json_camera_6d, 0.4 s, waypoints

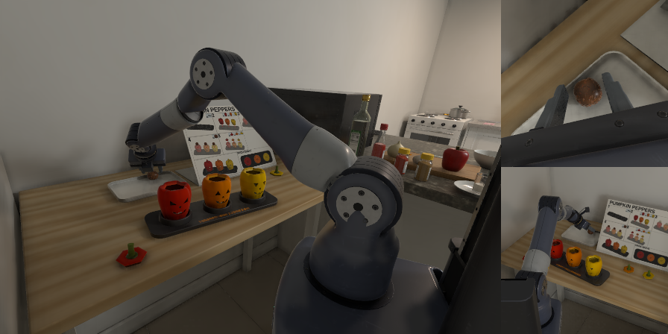R -364 10 911, -21 42 88, 97 -4 25, 49. Base. Camera 1237, 5 -94 -33
{"arm": {"position": [-0.364, 0.010, 0.911], "rotation": [-0.139, -0.905, 0.403, 0.968, -0.039, 0.247], "gripper": 0.049}, "base": [0.000, 0.000, 0.000]}

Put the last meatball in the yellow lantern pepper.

{"arm": {"position": [-0.365, 0.009, 0.911], "rotation": [-0.139, -0.905, 0.403, 0.968, -0.039, 0.247], "gripper": 0.027}, "base": [0.000, 0.000, 0.000]}
